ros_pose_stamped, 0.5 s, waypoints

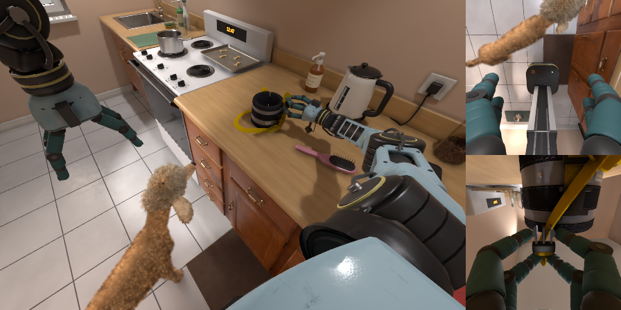R 525 -661 314, 99 11 -3, -11 99 0, 27, tips 19 -21 131, 19 22 131, -19 10 131, -19 -10 131. L 472 -1 494, 0 0 -100, 0 -100 0, 112, tips 19 66 131, 19 -66 131, -19 -66 131, -19 66 131. Camera 111 -44 767, 53 -41 -74, -61 -79 0
right_pose: {position: {x: 0.5245, y: -0.6614, z: 0.3138}, orientation: {x: -0.039, y: 0.716, z: 0.039, w: 0.696}}
right_gripper: {position: 0.0267}
right_thumb: {thumb_x: 0.0186, thumb_y: -0.0208, thumb_z: 0.1308}
right_index: {index_x: 0.0186, index_y: 0.0221, index_z: 0.1306}
right_middle: {middle_x: -0.0186, middle_y: 0.0096, middle_z: 0.1310}
right_ring: {ring_x: -0.0186, ring_y: -0.0097, ring_z: 0.1310}
left_pose: {position: {x: 0.4719, y: -0.0009, z: 0.4938}, orientation: {x: 1.000, y: 0.001, z: 0.002, w: 0.001}}
left_gripper: {position: 0.1117}
left_thumb: {thumb_x: 0.0186, thumb_y: 0.0661, thumb_z: 0.1310}
left_index: {index_x: 0.0186, index_y: -0.0661, index_z: 0.1310}
left_middle: {middle_x: -0.0186, middle_y: -0.0661, middle_z: 0.1310}
left_ring: {ring_x: -0.0186, ring_y: 0.0662, ring_z: 0.1310}

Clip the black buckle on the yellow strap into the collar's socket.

right_pose: {position: {x: 0.5256, y: -0.6625, z: 0.3130}, orientation: {x: -0.039, y: 0.716, z: 0.038, w: 0.696}}
right_gripper: {position: 0.0123}
right_thumb: {thumb_x: 0.0186, thumb_y: -0.0155, thumb_z: 0.1292}
right_index: {index_x: 0.0186, index_y: 0.0133, index_z: 0.1284}
right_middle: {middle_x: -0.0186, middle_y: 0.0070, middle_z: 0.1301}
right_ring: {ring_x: -0.0186, ring_y: -0.0061, ring_z: 0.1298}
left_pose: {position: {x: 0.4719, y: -0.0010, z: 0.4938}, orientation: {x: 1.000, y: 0.001, z: 0.001, w: 0.001}}
